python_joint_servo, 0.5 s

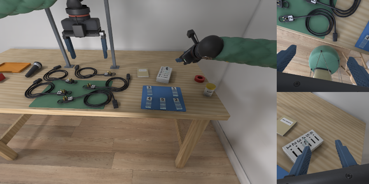R joints 104 63 -102 125 -136 55 36, 797 -261 170, 82 16 -55, 45 -77 45, 52. L joints 111 49 -88 119 111 -98 72, 619 167 265, 0 0 -100, 0 -100 0, 110. Torso joints 484. Camera 145 -4 473, 77 -2 -64, -3 -100 0
right.servo_j([1.820, 1.104, -1.786, 2.174, -2.373, 0.954, 0.620])
right.gripper.move(0.052)
left.servo_j([1.937, 0.854, -1.537, 2.086, 1.930, -1.717, 1.262])
left.gripper.move(0.110)
torso.move(0.484)

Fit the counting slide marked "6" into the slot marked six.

right.servo_j([1.709, 0.901, -1.744, 2.148, -2.613, 1.382, 1.395])
left.servo_j([1.939, 0.854, -1.537, 2.086, 1.931, -1.718, 1.263])
